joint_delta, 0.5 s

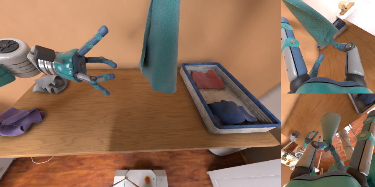R joints 105 42 -79 103 110 -80 -103, 393 -47 389, 1 11 -99, -100 -10 -2, 0, tips 0 -5 121, 98 0 106, 0 9 122, -97 0 107. L joints 17 38 -34 100 -66 49 -167, 392 82 188, 7 -98 -20, -100 -7 1, 36, tips 0 25 123, 98 0 107, 0 -25 123, -99 0 106. Torso joints 632. Base. Head 0 48. Camera 155 0 354, 67 0 -74, 0 -100 0

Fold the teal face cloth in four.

R500500500500500500500499t500507496i501500499m500489494r499500499 Lt500500500i500500500m500499500r500500500 B500500500 E500500
